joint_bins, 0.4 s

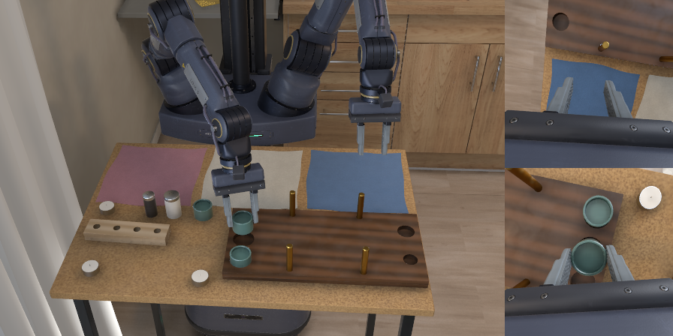R joints -32 60 -7 67 -21 47 23, 605 70 87, 30 9 -95, 29 -96 0, 47. L joints 10 9 -5 104 -21 48 -2, 447 362 177, 25 2 -97, 8 -100 0, 43. Torso joints 571. Base. Camera 1626 215 1026, -79 -9 -61, -9 100 -3

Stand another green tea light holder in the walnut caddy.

129 129 128 129 128 126 128 96 128 128 128 128 128 128 128 99 128 128 128 128
